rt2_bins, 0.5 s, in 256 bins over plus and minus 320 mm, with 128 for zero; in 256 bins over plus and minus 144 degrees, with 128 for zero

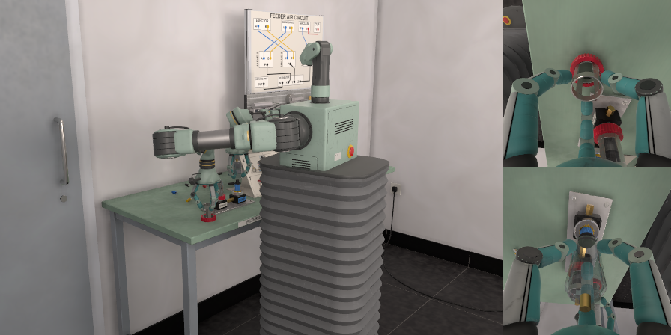R 445 -89 133, 0 0 -100, -86 50 0, 32, tips 0 -25 146, 20 12 147, -20 12 146. L 422 134 60, 0 0 -100, 86 50 0, 44, tips 0 29 146, 27 -15 146, -26 -15 146. Base. Camera -713 1504 632, 55 -80 -23, -83 -56 0

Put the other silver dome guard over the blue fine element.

0 128 128 128 128 128 128 225 128 128 128 128 128 128 128 128 128 128 128 128 128 128 128 213 128 124 127 122 131 126 133 131 126 128 128 128
